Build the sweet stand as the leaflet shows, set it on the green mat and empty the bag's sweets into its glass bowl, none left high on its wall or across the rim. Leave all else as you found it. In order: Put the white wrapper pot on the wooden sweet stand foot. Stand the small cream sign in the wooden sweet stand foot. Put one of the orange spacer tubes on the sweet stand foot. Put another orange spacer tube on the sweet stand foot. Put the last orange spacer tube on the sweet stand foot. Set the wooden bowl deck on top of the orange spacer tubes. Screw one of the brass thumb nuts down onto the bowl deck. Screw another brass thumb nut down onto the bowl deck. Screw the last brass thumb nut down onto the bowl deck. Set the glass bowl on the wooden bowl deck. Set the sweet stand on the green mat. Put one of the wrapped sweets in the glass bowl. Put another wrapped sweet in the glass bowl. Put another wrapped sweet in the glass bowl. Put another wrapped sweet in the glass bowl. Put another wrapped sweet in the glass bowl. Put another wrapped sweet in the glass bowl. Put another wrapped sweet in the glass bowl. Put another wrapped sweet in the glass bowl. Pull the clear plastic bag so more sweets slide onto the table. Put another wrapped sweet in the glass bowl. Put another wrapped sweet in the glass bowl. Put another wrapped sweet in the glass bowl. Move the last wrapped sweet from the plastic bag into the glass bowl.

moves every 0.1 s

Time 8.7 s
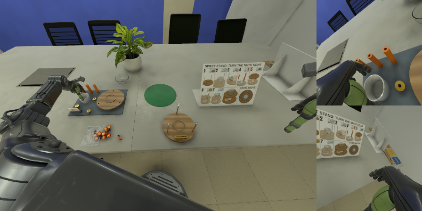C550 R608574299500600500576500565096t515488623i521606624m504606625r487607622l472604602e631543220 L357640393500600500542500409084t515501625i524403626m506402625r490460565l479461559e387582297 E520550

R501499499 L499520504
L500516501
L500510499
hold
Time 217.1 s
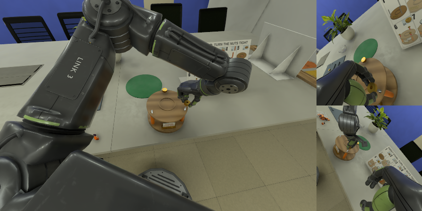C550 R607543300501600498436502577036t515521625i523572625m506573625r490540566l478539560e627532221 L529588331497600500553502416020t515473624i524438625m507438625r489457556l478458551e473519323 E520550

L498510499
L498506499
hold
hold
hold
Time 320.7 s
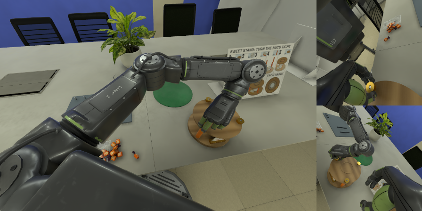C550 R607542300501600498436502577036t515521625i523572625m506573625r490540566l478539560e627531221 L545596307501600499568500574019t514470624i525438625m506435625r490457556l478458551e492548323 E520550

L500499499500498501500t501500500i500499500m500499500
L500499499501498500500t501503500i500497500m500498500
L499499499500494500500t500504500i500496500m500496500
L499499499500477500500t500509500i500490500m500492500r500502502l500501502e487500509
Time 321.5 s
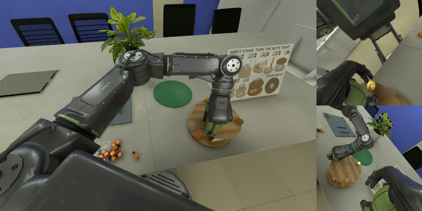C550 R607543300501600498436502577036t515521625i523572625m506573625r490540566l478539560e627532221 L546597307500600500514500599038t515479624i524426625m506427625r490460560l478461554e477549330 E520550

L499498499500448500500i500501500r500500504l500500503e453492514
L498498499500449500500e457483509
L498499499499450500500r500500502l500500502
L498499499499452500500e468471500
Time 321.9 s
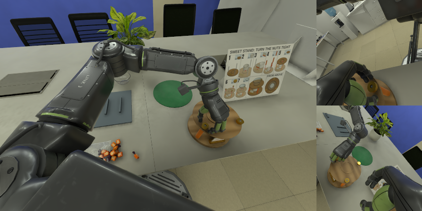C550 R607543300501600498436502577036t515521625i523572625m506573625r490540566l478539560e627532221 L546597307499600501442499581038t515479624i524427626m506427625r490460565l478461558e459543334 E520550

L499499499499455500500l501500501
L499499499499461500500
L498499498500469500500e500453484
L498499499500473500500e509445476
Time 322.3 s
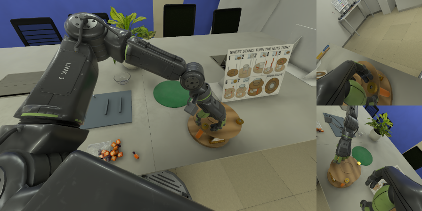C550 R608543300501600498436502577036t515521625i523572625m506573625r490540566l478539560e628532221 L546597307500600500404500527038t515479624i524427626m506427625r490460566l479461559e454526330 E520550

L498499499500474500500e515448472
L498499499500474501500e515463476
L498500499500475501500e510483488
L499500500500475500500e505502501
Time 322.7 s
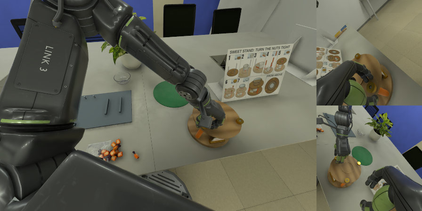C550 R607543300501600498436502577036t515521625i523572625m506573625r490540566l478539560e627532221 L545597307499600500400499490038t515479624i524427626m506427625r490460566l479461559e459510322 E520550

L500499500500475500500e503513508
L500498500500469500500e511512505
L499499499500459500500
L500498498500452500500e537492486
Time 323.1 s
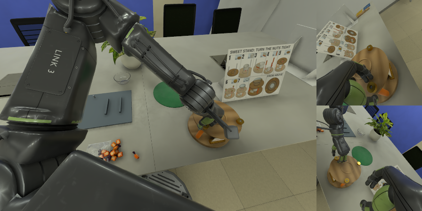C550 R607543300501600498436502577036t515521625i523572625m506573625r490540566l478539560e628532221 L546596307500600499412500453038t515479624i524427626m506427625r490460566l479461559e464513323 E520550

L500499498500449501500
L500499499500449501500e544503484
L499500499500448501500e541527497
L499500499500449501500e537547507
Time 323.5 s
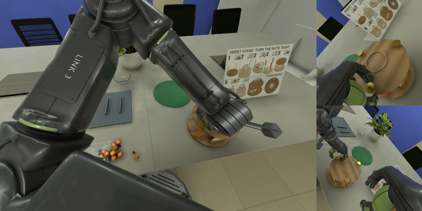C550 R607543300501600498436502577036t515521625i523572625m506573625r490540566l478539560e627532221 L546596307501600500467500406038t515479624i524427626m506427625r490460566l479461559e480516319 E520550

L499500499500449502500e536559508
L498499499500460502500e527549504
L498500498499480502500
hold
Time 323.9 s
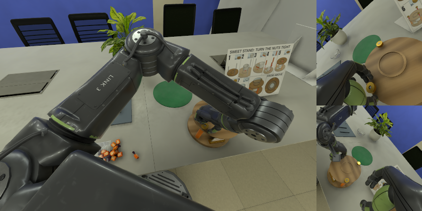C550 R607543300501600498436502577036t515521625i523572625m506573625r490540566l478539560e627532221 L546596307500600500530500405038t515479624i524427626m506427625r490460566l479461559e490534321 E520550

hold
L498499499500500500500
L499499500
Lt500496500i500506500m500505500
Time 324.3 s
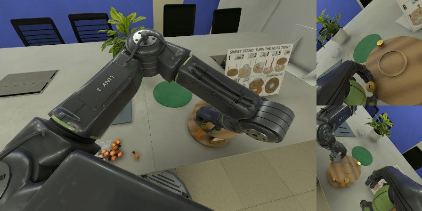C550 R607543300501600498436502577036t515521625i523572625m506573625r490540566l478539560e627532221 L546596307500600500531500405038t515479624i524427626m506427625r490460566l479461559e491534321 E520550

L499499499500501500500
L499499499500502499500t500496500i500506500m500505500
L499499500500502499500t500496500i500506500m500505500
L498499500500502500500i500506500m500505500
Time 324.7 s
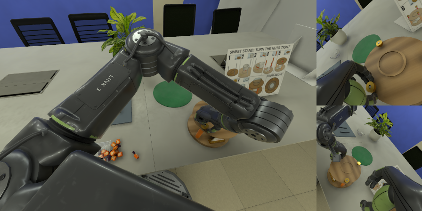C550 R607543300501600498436502577036t515521625i523572625m506573625r490540566l478539560e627532221 L546596307501600499529499404027t515475624i524434626m506432626r490460566l479461559e490534321 E520550

L499499499500502500500t500497500i500506500m500503500
L499499499500513500500t500496500i500501499m500500499
L498499499500532499500
L498499499500546499500t500501500i499503499m500501499e468502518
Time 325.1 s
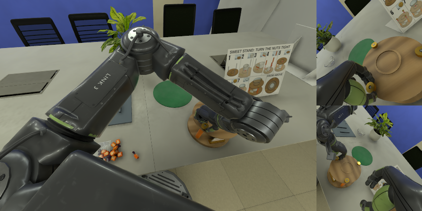C550 R607543300501600498436502577036t515521625i523572625m506573625r490540566l478539560e627532221 L546596307500600499514499401022t515472624i524436626m506434625r490460566l479461559e486533323 E520550

L497499499500550499500t500496499i499506499m500505499e461510522
L497499500500551499500t500490497i499508498m500507498r500500497l500500498
L497499500500552498500t500486496i499510497m500507498
L497499500500551498500r500500497l501500497
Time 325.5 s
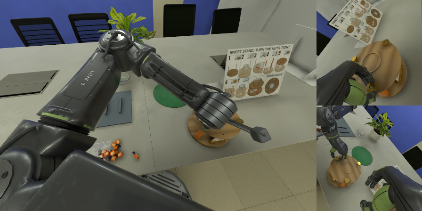C550 R607543300501600498436502577036t515521625i523572625m506573625r490540566l478539560e627532221 L546597307500600499436499423019t516471624i524437625m506436625r490460564l479461558e468537332 E520550

L497499500500551499500r500500497
L498498500500548499500l501499498
L498498501500545498500r500500497l500500498e474508503
L498498501500542498500m500506498r500500497l500500498
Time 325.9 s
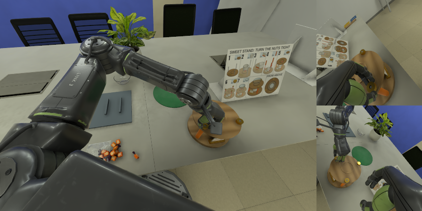C550 R607543300501600498436502577036t515521625i523572625m506573625r490540566l478539560e627532221 L545597307499600500401499483019t516471624i525437625m506436625r490460561l479460555e452542335 E520550

L498498501499540499500
L498498501499539499500r500499497l500499498
L499498501499539499500e506519502
L499498501500542499500
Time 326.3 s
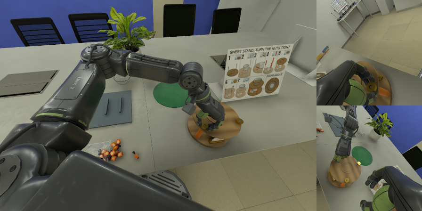C550 R607543300501600498436502577036t515521625i523572625m506573625r490540566l478539560e627532221 L545597307500600500409500541019t516471624i525437625m506436625r490459558l479460553e451548336 E520550

L500498501500545499500t501488497r500499499l500499498
L500498500499547499500
L501498500499550499500e541513493
L501499499500551499500r499499499
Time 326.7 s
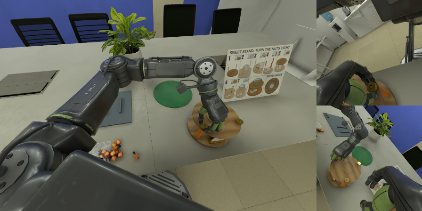C550 R608543300501600498436502577036t515521625i523572625m506573625r490540566l478539560e628532221 L545597307500600500456500590019t517471624i525437625m507436625r490459557l478459551e464557334 E520550

L501498499500551500500e549499486
L501499499500551500500e550491482
L501499499500551500500e548481479
L502499499500552499500t498488497r500499499e544482477
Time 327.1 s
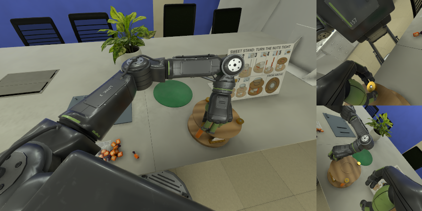C550 R607542300501600498436502577036t515521625i523572625m506573625r490540566l478539560e628531221 L545596307501600500520500598019t518471624i525437626m507437625r490458556l478459551e484552328 E520550

L501500499500546500500e538481477
L501499499500528500500t497489497i497511497
hold
L500499499500502500500
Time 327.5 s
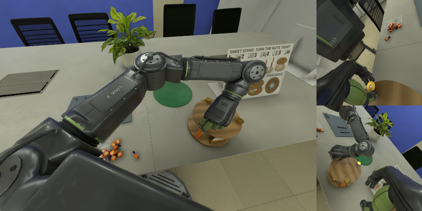C550 R607543300501600498436502577036t515521625i523572625m506573625r490540566l478539560e627532221 L546596307500600499567500574019t517470624i524436626m507436625r490457556l478459551e492548322 E520550

hold
L499499500
hold
hold
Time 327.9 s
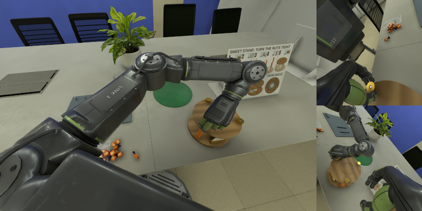C550 R607543300501600498436502577036t515521625i523572625m506573625r490540566l478539560e627532221 L545596307500600499568500574019t516470624i524437626m506436625r490457556l478459551e493548322 E520550

hold
L500499499500498500500t500491498i499509498m500506498
L501499499t500497499i500503499m500502499
L501499499501498500500t500501500i500499500m500499500
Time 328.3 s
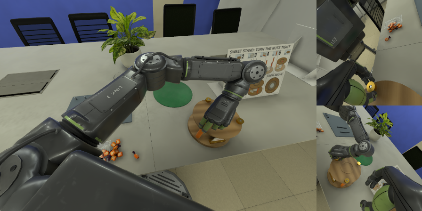C550 R607543300501600498436502577036t515521625i523572625m506573625r490540566l478539560e627532221 L546596307500600499566500575020t516471624i525436626m507435625r490457556l478459551e493548322 E520550

L501499499501494500500t500503500i499497500m500497500
L500499499500477500500t500505500i499496500m500495500
L499499499500459501500t499508500i499491499m500492500r500501502l501502502e471503517
L498499500500450501500i499492499m500494500r500502506l501502505e463499520
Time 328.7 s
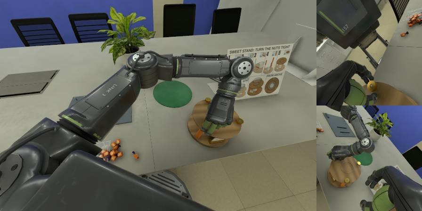C550 R607543300501600498436502577036t515521625i523572625m506573625r490540566l478539560e627532221 L546597307500600500531500595033t515477624i524429626m507428625r490458557l478460552e486549326 E520550

L498499500499449501500i500495499m500497500r500501504l500501504
L498499500499449500500i500499500r500501507l499499505e455496517
L499497499500449500500i500502500l500500504
L498498499500448501500r500501505l501501504e456484509
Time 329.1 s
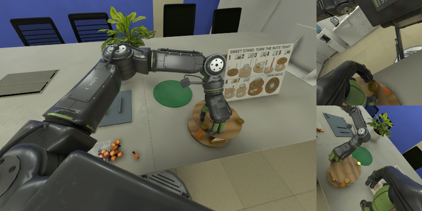C550 R607542300501600498436502577036t515521625i523572625m506573625r490540566l478539560e627532221 L546596307500600501457499591038t515479624i523426625m507427625r490460564l478460558e468546333 E520550

L498499499499449500500i500501500r500500502
L498499499499452500500r500500501e469469499
L498499499499455500500
L499499499500461500500e492450486
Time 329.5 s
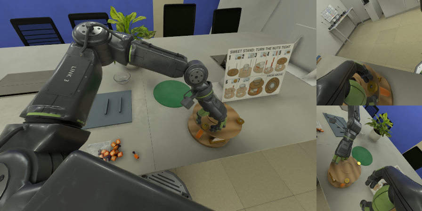C550 R607543300501600498436502577036t515521625i523572625m506573625r490540566l478539560e628532221 L546597307500600500413500548038t515479624i523427625m507427625r490460566l479461559e455533333 E520550

L499499498500468500500
L499499498500472500500
L499500499500473500500
L498500500500475501500
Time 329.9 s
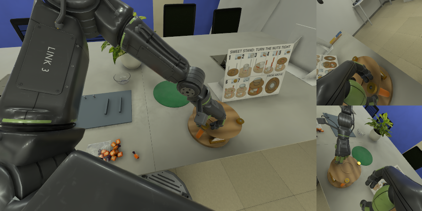C550 R607543300501600498436502577036t515521625i523572625m506573625r490540566l478539560e628532221 L546597307500600500400500502038t515479624i523427625m507427625r490460566l479461559e459511322 E520550

L497499499500478501500e522463466
L498499499499480500500e511486485
L499499499499480500500e501505504
L499499500500479500500e498515514
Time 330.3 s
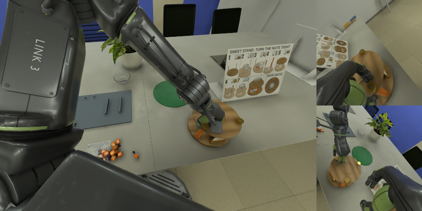C550 R607543300501600498436502577036t515521625i523572625m506573625r490540566l478539560e627532221 L546596307500600499404500472038t515479624i523427625m507427625r490460566l479461559e464503315 E520550

L499499500501470500500e505519514
L500499500500459500500e518516508
L500499498500452501500
L500499498500450501500e540505488
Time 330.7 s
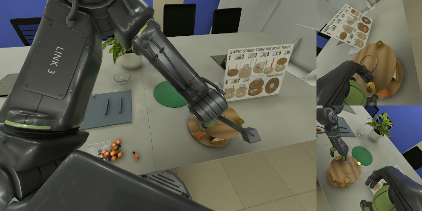C550 R607543300501600498436502577036t515521625i523572625m506573625r490540566l478539560e628532221 L546597307500600499437500422038t515479624i523427625m507427625r490460566l479461559e470508318 E520550

L500499498501449501500e539522498
L500499499500449501500e537542509
L499500500499449501500e535553511
L498500499499449501500e534559508
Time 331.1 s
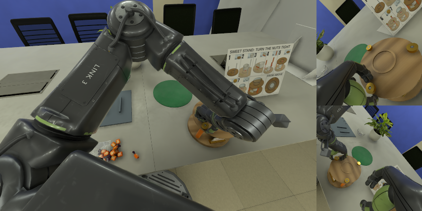C550 R607543300501600498436502577036t515521625i523572625m506573625r490540566l478539560e627531221 L546596307502600500508499400038t515479624i523427625m507427625r490460566l479461559e485523320 E520550

L498500498500464502500e525545503
L498500498500484502500
hold
hold
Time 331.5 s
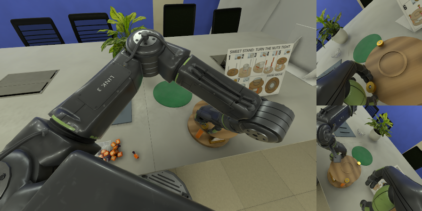C550 R607543300501600498436502577036t515521625i523572625m506573625r490540566l478539560e627532221 L546596307500600500531500405038t515479624i523427625m507427625r490460566l479461559e490534321 E520550

hold
hold
L500499499500501500500t500496500i500505500m500505500
L499499499500502500500
L499499499500502500500i500505500m500505500
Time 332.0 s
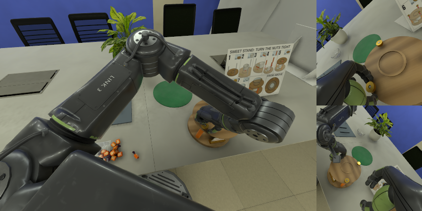C550 R607543300501600498436502577036t515521625i523572625m506573625r490540566l478539560e627532221 L546596307500600500529500404031t515477624i523431625m507430625r490460566l479461559e491534321 E520550

L498499500500502499500t500497500i500505500m500505500
L499499500500502499500t500497500i500505500m500505500
L499499500500505500500t500497500i500505500m500501500
L499499499500522500500t500497500i500505500
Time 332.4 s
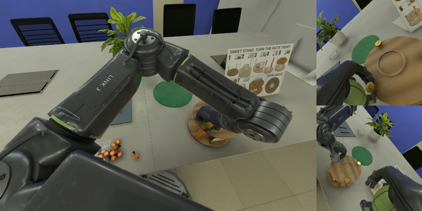C550 R607543300501600498436502577036t515521625i523572625m506573625r490540566l478539560e627532221 L546597307500600500525500403024t515474624i524436626m507434626r490460566l479461559e490534321 E520550

L498499499500540499500t500496500i500501500m500499499e473501516
L497498499500549499500i500500499
L496499500500551499500t500499500i500503499m500502499e457511522
L497499500500551498500t500494499i499507499m500505499r500500499l500500499e455513519
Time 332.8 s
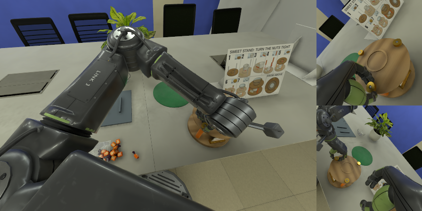C550 R607543300501600498436502577036t515521625i523572625m506573625r490540566l478539560e627532221 L546597307499600500460499408023t516472624i524435625m507433625r490460566l479461559e475535329 E520550

L497499501500550498500t500489497i499510498m499507498r500500497l501500497
L497499500500551499500t500487496i498510497m499507498
L497499500500550499500t499486496i498511497r500500497
L497499501500546498500m500507498r500500497l501499497e467509505
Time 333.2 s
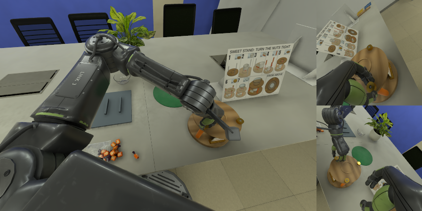C550 R607543300501600498436502577036t515521625i523572625m506573625r490540566l478539560e627532221 L545597306499600500408499460019t517470624i524437626m506435625r490460563l479461556e456540334 E520550

L497499502500543498500
L498499502500541499500r500500497
L499499502499539499500r500499497l500500498
L499499502499539499500
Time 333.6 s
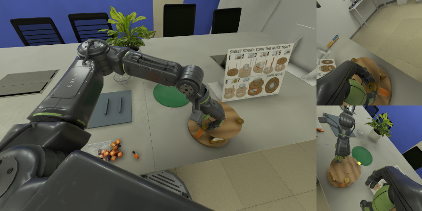C550 R607542300501600498436502577036t515521625i523572625m506573625r490540566l478539560e627532221 L545597307500600500402500520019t517471624i524437626m506436625r490460560l479460554e450545336 E520550

L499499502500541499500e513520501
L500499501500543500500r500499498l500499499
L500499501500545500500
L500499501499548499500
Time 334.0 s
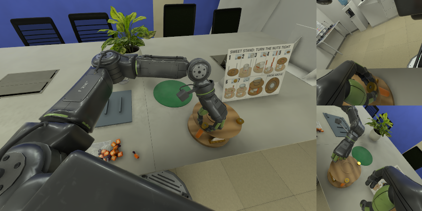C550 R608542300501600498436502577036t515521625i523572625m506573625r490540566l478539560e628532221 L545597307500600501433499574019t517471624i524437626m506436625r490459557l479459552e458554336 E520550

L501499501499551499500t497487496r499499499l500499499e545511491
L501499500500551499500
L502499500500551499500e550497484
Re500503502 L502500499500551500500e549485481
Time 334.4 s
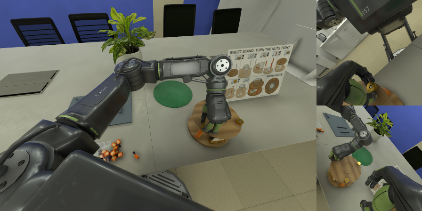C550 R607543300501600498436502577036t515521625i523572625m506573625r490540566l478539560e628532221 L545597307501600500492500600019t517471624i524437626m506436625r490458557l478459551e476557331 E520550

L502499499500551500500e546480478
L502499499500551500500e543479475
L502500499500538500500e531483480
L501499499501518500500
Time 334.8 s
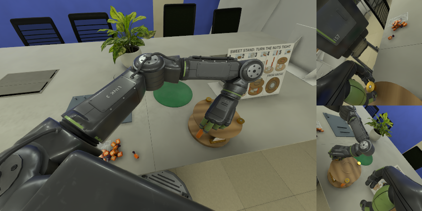C550 R608543300501600498436502577036t515521625i523572625m506573625r490540566l478539560e627532222 L546596307500600499564501577019t516471624i524437626m506436625r490458556l478458551e492548323 E520550

L500499499
hold
Lt498488497r500499499
L500499499500499500500t500494499i499505499m500503499
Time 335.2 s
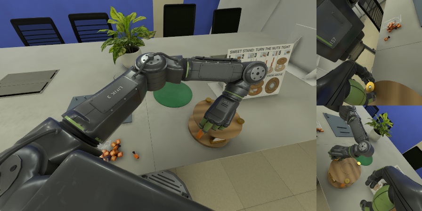C550 R607543300501600498436502577036t515521625i523572625m506573625r490540566l478539560e628532221 L546597307500600500568500574019t514470624i524437626m506435625r490458556l478458551e493548322 E520550

L500499499500498500500t501500500i500499500m500501500r500501500
Lt501502500i500497500m500498500r500501500
L500500500500498500500t500504500i500496500m500496500
L500500499500485500500t500509500i500489499m500491499r500501502l500501502
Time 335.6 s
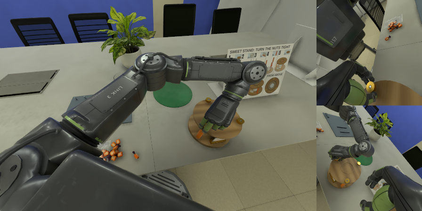C550 R607543300501600498436502577036t515521625i523572625m506573625r490540566l478539560e627532221 L546597307500600499566500575025t515473624i524434626m506433626r490458556l478458551e493548322 E520550

L500499499500465501500t500507500i499490499m500491500r500501506l500501503e479501513
L499498499500453501500t500504500i499494499m500496500l501503504
L498498500500450501500i500500499l501501505e459500520
L498498499499449500500i500502500m500502500r500500502e455496519
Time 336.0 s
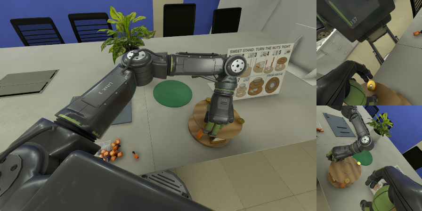C550 R607542300501600498436502577036t515521625i523572625m506573625r490540566l478539560e627532221 L546597307500600500512500599039t515479624i523425625m506426625r490459562l479461555e480548329 E520550

L499498499499448500500r500500502l500500503
L499498499500448501500r500500502e456487511
L499499499500448501500r500500502l500500502
L498499499500451500500r500500502e466471501
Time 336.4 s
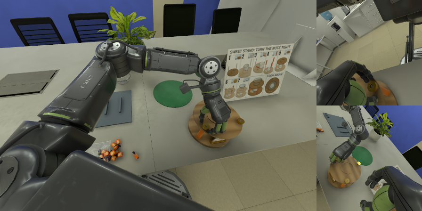C550 R607543300501600498436502577036t515521625i523572625m506573625r490540566l478539560e628532221 L547597307499600501439499580037t515479624i523427625m506427625r490459564l478461558e462543334 E520550

L498499499499454500500
L498499499499457500500e487451488
L498499499500465500500
L499499498500471500500
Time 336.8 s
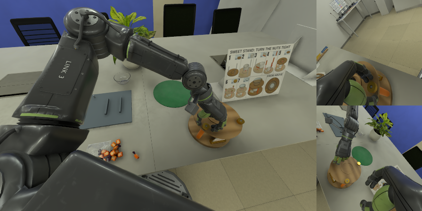C550 R607543300501600498436502577036t515521625i523572625m506573625r490540566l478539560e628532221 L547597307500600500405500530037t515479624i523427625m506427625r490459566l478461559e456524330 E520550

L499500498500473500500
L499500499500475500500e527441456
L498499500500479500500e529450454
L497499499500481501500e520472469
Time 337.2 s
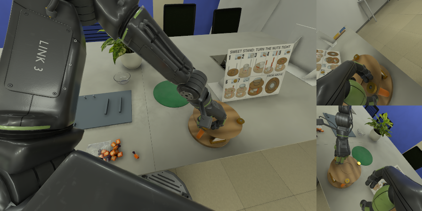C550 R607543300501600498436502577036t515521625i523572625m506573625r490540566l478539560e627532221 L547597307500600500400500495037t515479624i523427625m506427625r490459566l478461559e465501314 E520550

L498499499500482501500
L499499500500482500500e498509509
L500499500500482499500
L499499500500472500500
